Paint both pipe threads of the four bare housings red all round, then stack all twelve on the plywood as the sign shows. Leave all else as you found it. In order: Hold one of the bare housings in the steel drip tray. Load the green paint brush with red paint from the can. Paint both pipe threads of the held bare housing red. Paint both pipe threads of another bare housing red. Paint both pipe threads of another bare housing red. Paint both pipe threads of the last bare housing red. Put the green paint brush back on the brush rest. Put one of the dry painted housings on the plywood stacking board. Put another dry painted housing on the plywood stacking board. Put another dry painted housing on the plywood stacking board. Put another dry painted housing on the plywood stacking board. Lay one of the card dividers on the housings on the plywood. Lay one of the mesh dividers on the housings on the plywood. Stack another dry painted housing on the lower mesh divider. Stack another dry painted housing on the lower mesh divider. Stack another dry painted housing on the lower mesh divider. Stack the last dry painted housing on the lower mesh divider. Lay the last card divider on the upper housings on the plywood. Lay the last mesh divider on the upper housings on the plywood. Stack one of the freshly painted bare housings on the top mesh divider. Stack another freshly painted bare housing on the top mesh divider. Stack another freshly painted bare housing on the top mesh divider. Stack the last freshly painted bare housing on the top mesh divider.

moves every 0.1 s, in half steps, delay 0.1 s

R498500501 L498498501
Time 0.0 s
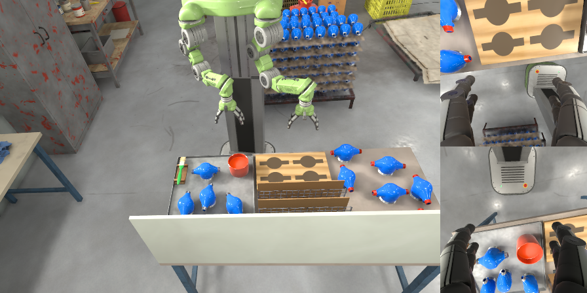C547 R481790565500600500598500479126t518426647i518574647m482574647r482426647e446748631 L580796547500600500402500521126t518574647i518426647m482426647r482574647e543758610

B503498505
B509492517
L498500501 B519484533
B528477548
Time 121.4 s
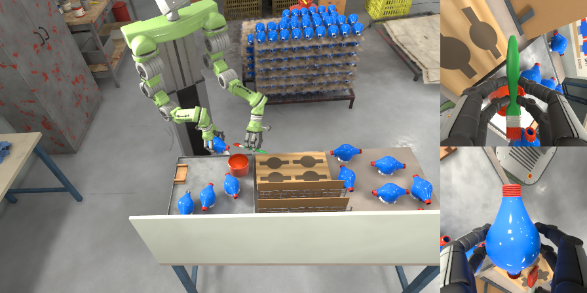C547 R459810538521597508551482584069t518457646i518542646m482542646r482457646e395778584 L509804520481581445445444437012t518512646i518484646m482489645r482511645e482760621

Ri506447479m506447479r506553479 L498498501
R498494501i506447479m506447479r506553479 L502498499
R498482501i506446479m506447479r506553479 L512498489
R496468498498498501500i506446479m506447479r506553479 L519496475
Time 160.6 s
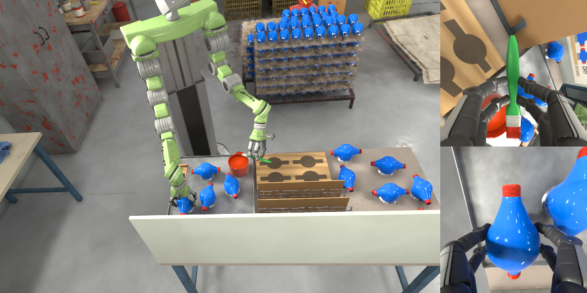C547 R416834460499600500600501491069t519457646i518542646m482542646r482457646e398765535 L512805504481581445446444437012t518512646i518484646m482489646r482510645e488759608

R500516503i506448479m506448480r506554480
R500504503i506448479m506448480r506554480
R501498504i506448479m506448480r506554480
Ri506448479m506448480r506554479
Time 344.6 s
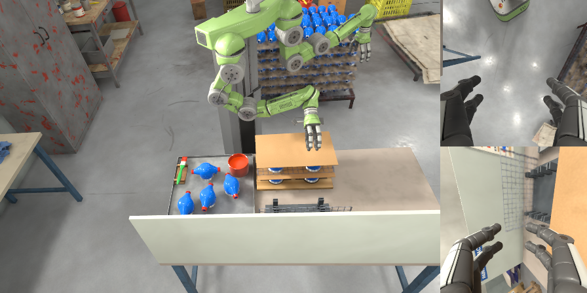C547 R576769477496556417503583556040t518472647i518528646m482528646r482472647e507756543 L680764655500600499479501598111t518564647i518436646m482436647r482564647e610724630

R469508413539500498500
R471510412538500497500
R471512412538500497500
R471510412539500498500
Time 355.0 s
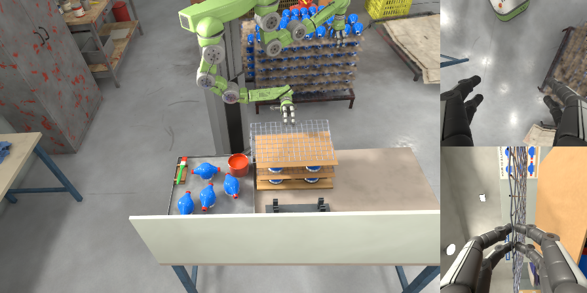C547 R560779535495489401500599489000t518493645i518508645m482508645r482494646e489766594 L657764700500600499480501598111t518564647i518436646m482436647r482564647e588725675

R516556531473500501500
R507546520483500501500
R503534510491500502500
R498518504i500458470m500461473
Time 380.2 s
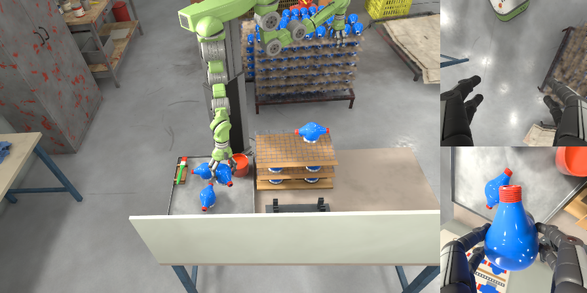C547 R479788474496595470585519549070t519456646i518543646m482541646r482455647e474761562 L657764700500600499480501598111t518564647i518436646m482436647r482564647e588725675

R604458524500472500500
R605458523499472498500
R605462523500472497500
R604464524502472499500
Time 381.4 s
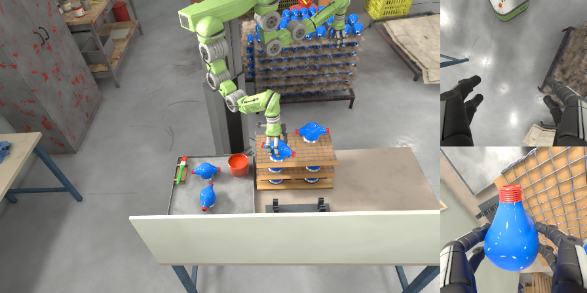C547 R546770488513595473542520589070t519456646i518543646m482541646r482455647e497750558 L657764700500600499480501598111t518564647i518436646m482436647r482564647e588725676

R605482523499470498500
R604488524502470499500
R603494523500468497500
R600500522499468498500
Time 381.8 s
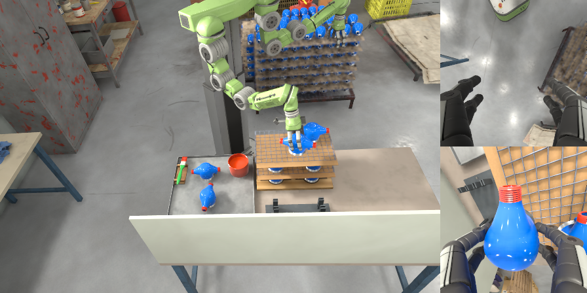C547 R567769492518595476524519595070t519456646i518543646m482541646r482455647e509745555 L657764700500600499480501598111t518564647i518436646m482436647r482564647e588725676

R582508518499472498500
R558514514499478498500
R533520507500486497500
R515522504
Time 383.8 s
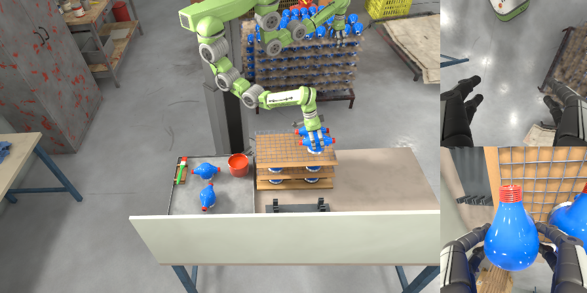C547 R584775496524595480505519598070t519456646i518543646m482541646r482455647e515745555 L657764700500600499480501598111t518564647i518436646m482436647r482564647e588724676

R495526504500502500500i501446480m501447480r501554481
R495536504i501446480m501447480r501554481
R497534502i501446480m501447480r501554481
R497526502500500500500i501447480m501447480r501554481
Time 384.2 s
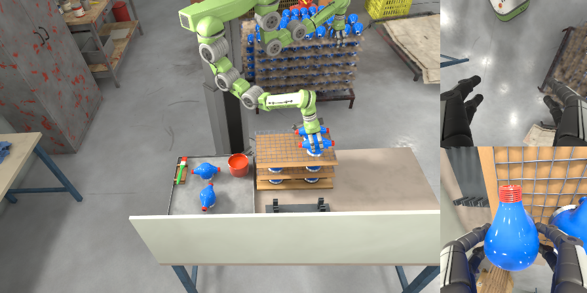C547 R584782496523595480506519598070t519456646i518543646m482541646r482455647e514748556 L657764700500600499480501598111t518564647i518436646m482436647r482564647e588725676

R496512501i501446480m501447480r501554481
Ri501447480m501447480r501554481
Ri501447480m501447480r501554481
Ri501447480m501447480r501554481
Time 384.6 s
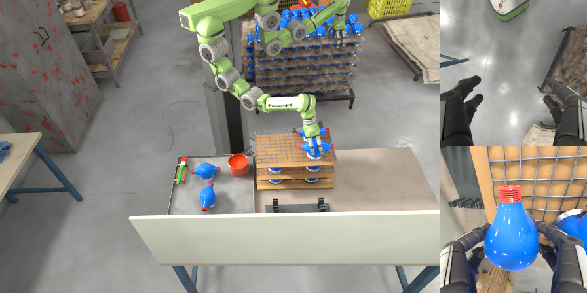C547 R584785496523595480506519598070t519456646i518543646m482541646r482455647e513749556 L657764700500600499480501598111t518564647i518436646m482436647r482564647e588724676

Ri501447480m501447480r501554481
R496498501t499518497i501470494m501471494r501530495
Rt500499500i500500501m500500501r500500501
R494492502i500501500m500501500r500499500
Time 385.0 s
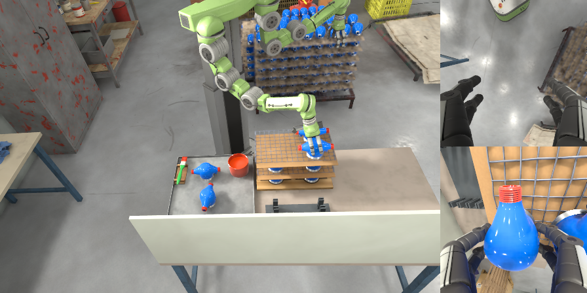C547 R584785496523595480506519598072t519455646i518543647m482542646r482454647e513749556 L657764700500600499480501598111t518564647i518436646m482436647r482564647e588725676

R492486503t500499500i500501500m500501500r500499500
R494478505t500499500i500501500m500501500r500499500
R490472507t500498500i500502500m500502500r500498500
R489456508t500492500i500508500m500510500r500492500
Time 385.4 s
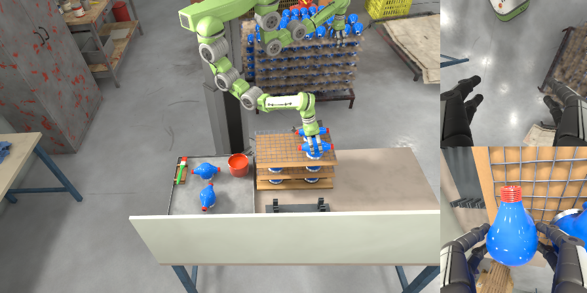C547 R583781497523595480506519598077t519453646i518546647m482545647r482451647e513748557 L657764700500600499480501598111t518564647i518436646m482436647r482564647e588725676

R487438510t500488500i500513500m500514500r500488500
R487420510t499485500i500516500m500517500r500484500
R484412509r500490499
R484416509r500496499
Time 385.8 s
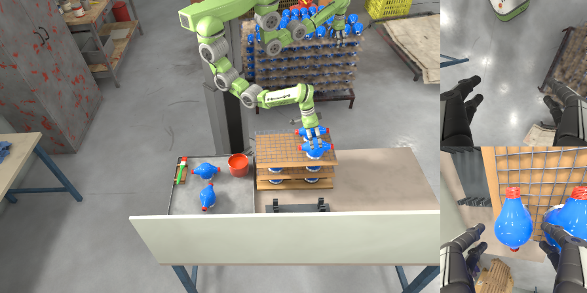C547 R582768499523595480506519598104t519439647i518560647m482560647r482438647e514742556 L657764700500600499480501598111t518564647i518436646m482436647r482564647e588725675

R486428508
R489460508
R490500507
R492526503
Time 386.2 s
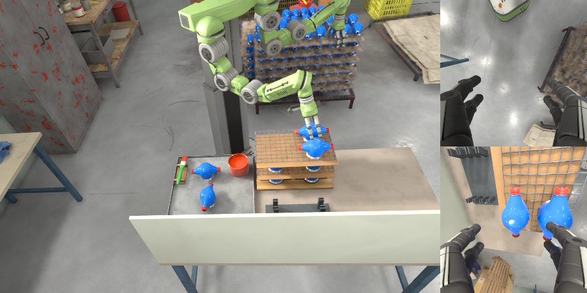C547 R579757501523595480506519598111t518436646i518563647m482563647r482436646e514738556 L657764700500600499480501598111t518564647i518436646m482436647r482564647e588725675

R494534502
R496524501
R496514501
R497502500
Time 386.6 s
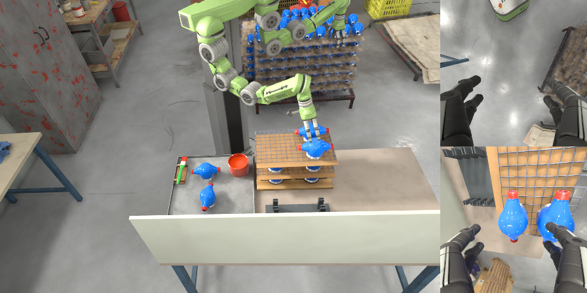C547 R579762501523595480506519598111t518436646i518563647m482563647r482436646e513742557 L657764700500600499480501598111t518564647i518436646m482436647r482564647e588724675

hold
hold
hold
hold
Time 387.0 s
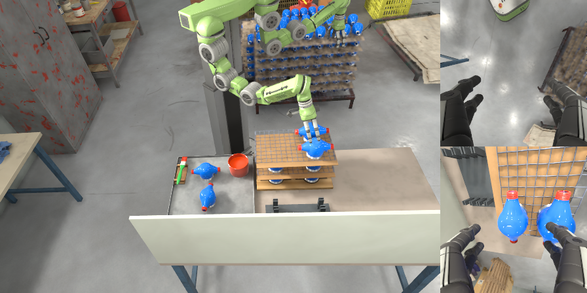C547 R579763501523595480506519598111t518436646i518563647m482563647r482436646e513742557 L657764700500600499480501598111t518564647i518436646m482436647r482564647e588725675

R496488501e500484500 L496488501e503490500
R496472501e500468500 L496472501e503474500
R496460501e500458500 L496460501e503464500
R496466501e502464499 L496464501e502466499
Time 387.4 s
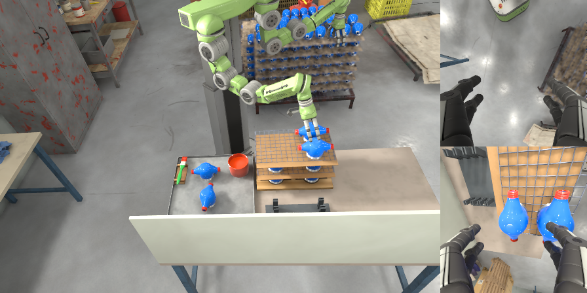C547 R579758501523595480506519598111t518436646i518563647m482563647r482436646e513736557 L657760700500600499480501598111t518564647i518436646m482436647r482564647e588720676

R497476500e503478498 L497476500
Re505492496
hold
hold
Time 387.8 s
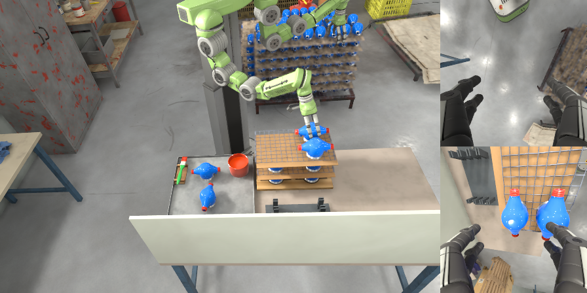C547 R579755501523595480506519598111t518436646i518563647m482563647r482436646e513734557 L657757700500600499480501598111t518564647i518436646m482436647r482564647e588717676

hold
hold
R479502499500494500500
R462510493501488502500
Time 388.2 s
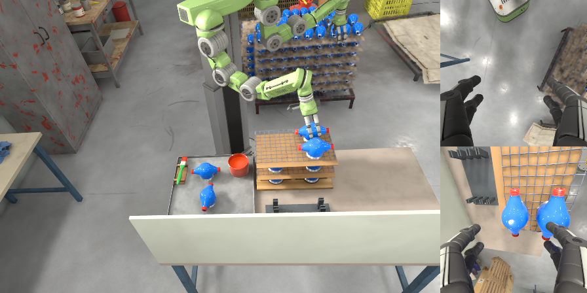C547 R579755501523595480505519598111t518436646i518563647m482563647r482436646e512734557 L657757700500600499480501598111t518564647i518436646m482436647r482564647e588717676

R436518486502480503500
R415524481504474505500
R400530478505470506500
R396532476505468506500
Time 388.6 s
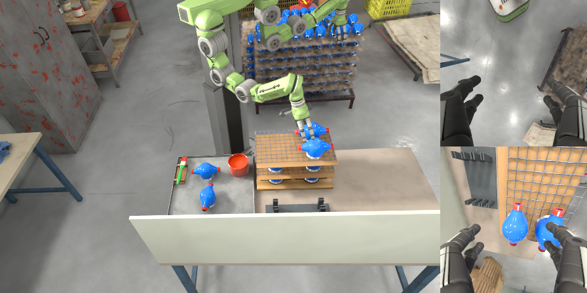C547 R565759498523596485489518598111t518436646i518563647m482563647r482436646e503737556 L657757700500600499480501598111t518564647i518436646m482436647r482564647e588717676

R393532475503468508500
R393534475503470508500
R395534477503470508500
R395534477502470506500
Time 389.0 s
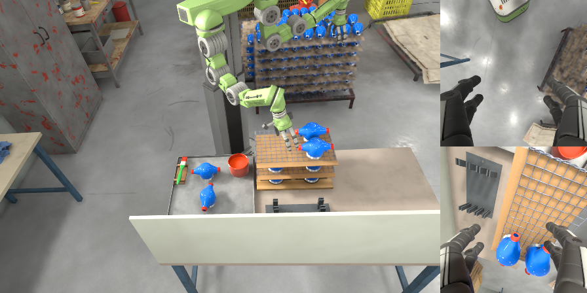C547 R541768492521598494464514592111t518436646i518563647m482563647r482436646e492739556 L657757700500600499480501598111t518564647i518436646m482436647r482564647e588717676

R395536477500470507500
R393538475500472507500
R395538477500472507500
R396536476500472507500
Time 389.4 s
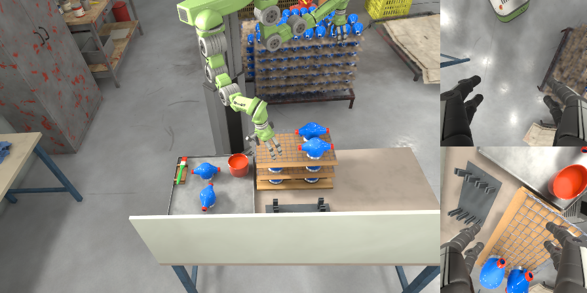C547 R519775488518598499445511583111t518436646i518563647m482563647r482436646e483740557 L657757700500600499480501598111t518564647i518436646m482436647r482564647e588717676

R396538476499470508500
R396538476499470508500
R396540479499472508500
R397540477498472507500
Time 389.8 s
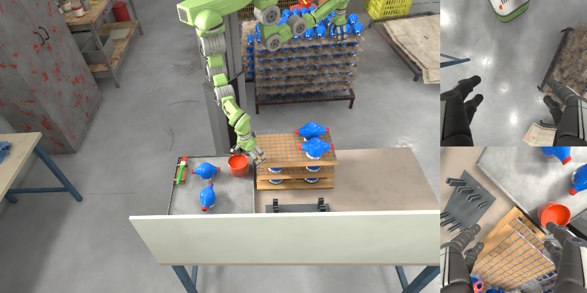C547 R500783483513599502430508571111t518436646i518563647m482563647r482436646e477740556 L657757700500600499480501598111t518564647i518436646m482436647r482564647e588717676

R397542477498472507500
R399544479498472507500
R399546479498472507500
R400546478498472507500
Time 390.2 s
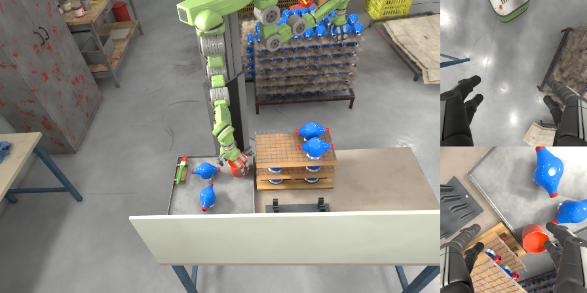C547 R476793478508600503415505553111t518436646i518563647m482563647r482436646e470740553 L657757700500600499480501598111t518564647i518436646m482436647r482564647e588717676

R401548479498472507500
R404552480496472508500
R407558480495470506500
R413560481495472506500
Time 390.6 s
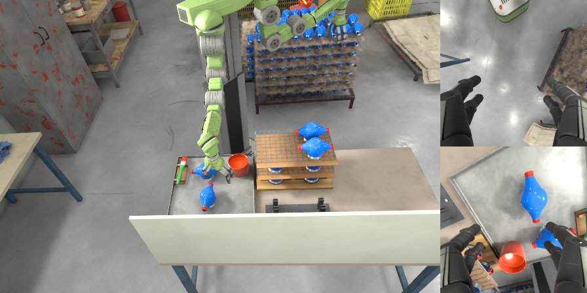C547 R458803474504600503407502537111t518436646i518563647m482563647r482436646e464741548 L657757700500600499480501598111t518564647i518436646m482436647r482564647e588717676

R429556486495476506500
R449552489495482504500
R470544493497488502500i500501500
R483534498
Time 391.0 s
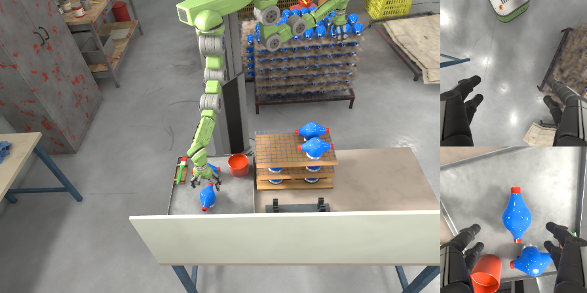C547 R444815471501600501402501520111t518436646i518563647m482563647r482436646e460743545 L657757700500600499480501598111t518564647i518436646m482436647r482564647e588717676

R493520500
R498506501
hold
hold
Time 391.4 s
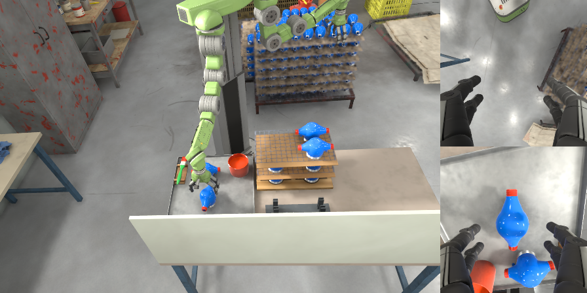C547 R444818471500600501402500520112t518436646i518564647m482563647r482436646e460744545 L657757700500600499480501598111t518564647i518436646m482436647r482564647e588717676

hold
hold
hold
R501500502
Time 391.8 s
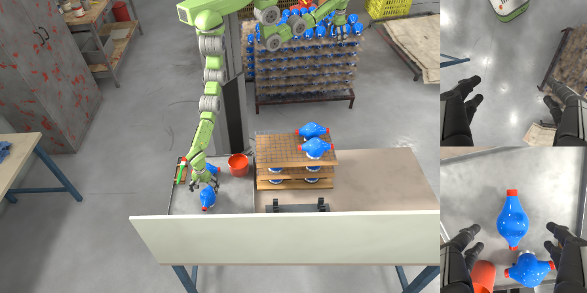C547 R444818471500600500402500520112t518436646i518564647m482563647r482436646e460744545 L657757700500600499480501598111t518564647i518436646m482436647r482564647e588717676

hold
R501500502
hold
hold
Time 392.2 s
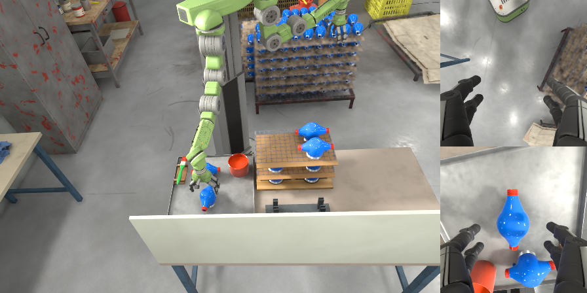C547 R444818471500600500402500520112t518436646i518564647m482563647r482436646e460744545 L657757700500600499480501598111t518564647i518436646m482436647r482564647e588717676

R498510501t500503500i500498500m500498500r500503500
R500526500t500509500i500492500m500492500r500509500
R499544498t500512500i500489500m500489500r500512500
R499558498497500500500t500510500i500489500m500489500r500512500
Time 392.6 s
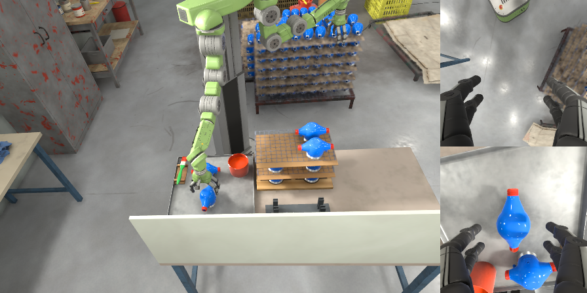C547 R444822471500600501402500520102t518442646i518560647m482559647r482442646e460745544 L657757700500600499480501598111t518564647i518436646m482436647r482564647e588717676

R500564500t500506500i500489500m500489500r500513500
R500560503t500504500i500489500m500489500r500513500
R498546501t500504500i500489500m500488500r500511500
R498532501t500506500i500496500m500495500r500505500
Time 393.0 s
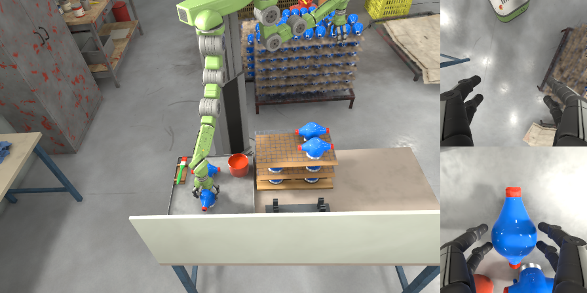C547 R444835471500600500402500520079t518451646i518546647m482545647r482456646e459747542 L657757700500600499480501598111t518564647i518436646m482436647r482564647e588717676

R500516500t500508500i500501500m500501500r500500501
Rt500509500r500501500
Rt500506500i500484499m500484499r500516499
Rt500519497i500461491m500461491r500537491
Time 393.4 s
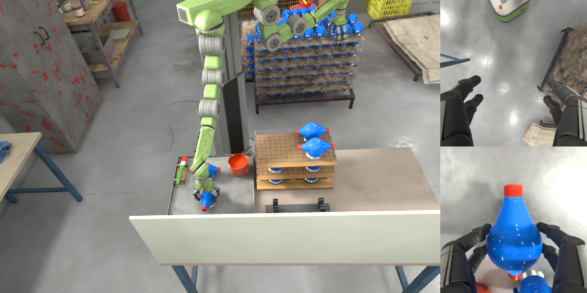C547 R445837470500600499402500520074t518457647i518547647m482547647r482456647e459747541 L657757700500600499480501598111t518564647i518436646m482436647r482564647e588717676

Rt500532492i500444480m500444480r500553480
Rt500534491m500445479r500554479
Rm500447480
hold
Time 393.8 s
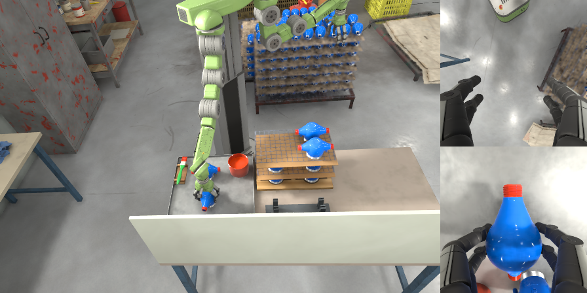C547 R444838470500600499402501520069t519458646i518543646m482543646r482458646e459747541 L657757700500600499480501598111t518564647i518436646m482436647r482564647e588717675

hold
R498482501m500447480
R501464502501502502500
R506448501498504501500
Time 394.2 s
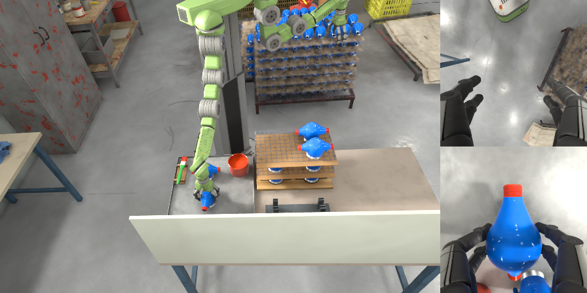C547 R444836471500600500402500520069t519458646i518543646m482543646r482458646e459747542 L657757700500600499480501598111t518564647i518436646m482436647r482564647e588717676

R515436504500508500500
R531428511500516500500
R545418513500524500500
R561418521500530500500
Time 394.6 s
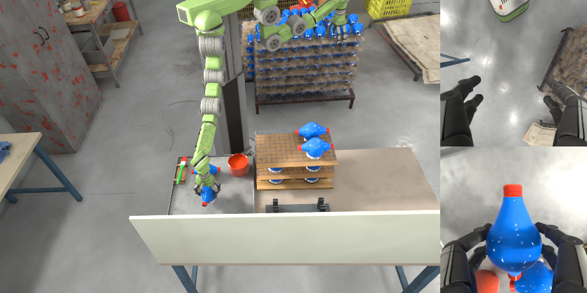C547 R451822473500600500405500531069t519458646i518543646m482543646r482458646e463747548 L657757700500600499480501598111t518564647i518436646m482436647r482564647e588717676

R570416520500534500500
R578420524502536499500
R580422522502536499500
R581424524500534500500
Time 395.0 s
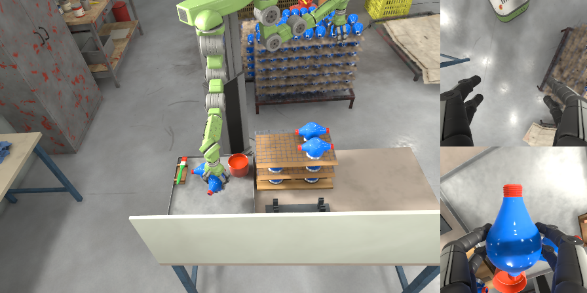C547 R466806477500600500415500553069t519458646i518543646m482543646r482458646e469746554 L657757700500600499480501598111t518564647i518436646m482436647r482564647e588717675

R582426526500534500500
R586430527502536499500
R588432526502538499500
R588434526502536499500
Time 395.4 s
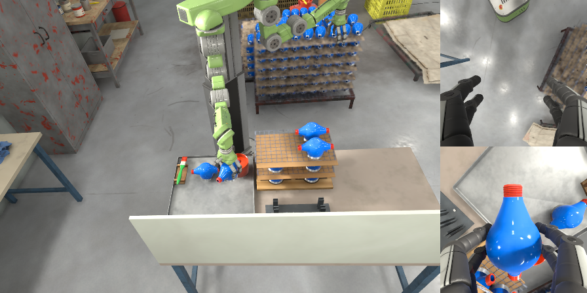C547 R482794482500600500429500571069t519458646i518543646m482543646r482458646e475743558 L657757700500600499480501598111t518564647i518436646m482436647r482564647e588717676

R588436526502536499500
R591438527502538499500
R592442528500538500500
R592444528500538500500
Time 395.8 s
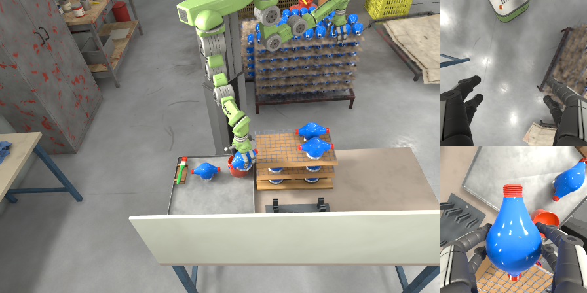C547 R501782487500600500451500587069t519458646i518543646m482543646r482458646e481740559 L657757700500600499480501598111t518564647i518436646m482436647r482564647e588717676

R592448528502538499500
R589454528502540499500
R586460527502538499500
R583470527499538498500
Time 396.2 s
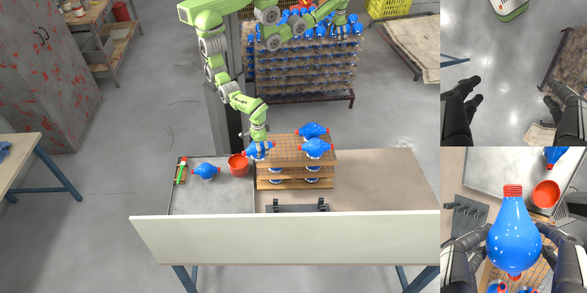C547 R522772494499600501480499598069t519458646i518543646m482543646r482458646e489735558 L657757700500600499480501598111t518564647i518436646m482436647r482564647e588717676

R577480525499536498500
R560496520502530499500
R541506514502524499500
R522518509499514498500
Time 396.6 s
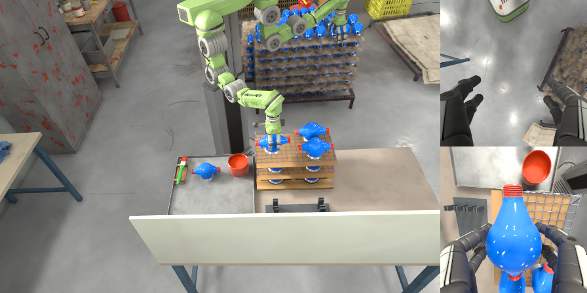C547 R536771498499600501503499600069t519458646i518543646m482543646r482458646e495736557 L657757700500600499480501598111t518564647i518436646m482436647r482564647e588717676

R509522506
R501512502
R498500501502500499500
hold
